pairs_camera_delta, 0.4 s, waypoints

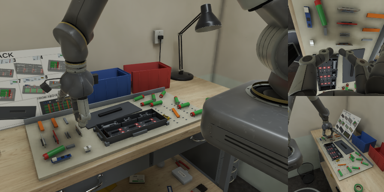R -213 75 709, -9 87 48, -54 -45 71, 14, tips 0 -20 176, 30 124 157, 0 18 178, -30 117 164. Base. Camera 436, 1 -92 -39

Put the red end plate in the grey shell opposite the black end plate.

position x=-45 y=+4 z=-1 rotation rx=-2.5 ry=+41.7 rz=+16.7 grip=-1 thumb thumb_x=+0 thumb_y=-1 thumb_z=+0 index index_x=+0 index_y=+0 index_z=+0 middle middle_x=+0 middle_y=+0 middle_z=+0 ring ring_x=+0 ring_y=+4 ring_z=-4 | base forward=+0 left=+0 turn_left=+0.0
